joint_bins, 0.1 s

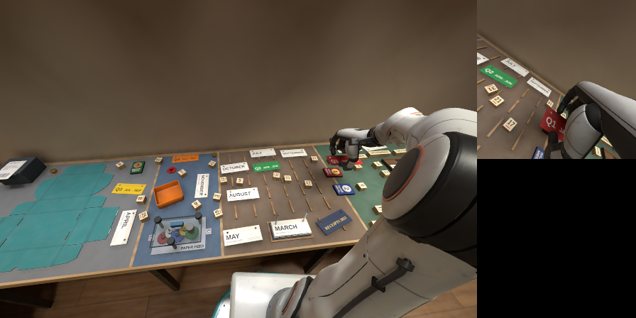R joints 36 5 109 25 50 -79, 569 -237 912, 2 0 -100, 99 11 2, 29, tips 23 32 157, 23 101 160, 9 64 89, -14 61 80, -31 59 73. Torso joints 362. Base. Camera 23 158 1433, 72 2 -69, 3 -100 0

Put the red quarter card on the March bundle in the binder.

129 126 130 128 130 126 26 128 128 128 128 128 128 128 128 128 128 128 128 128 128 128 128 128 128 128
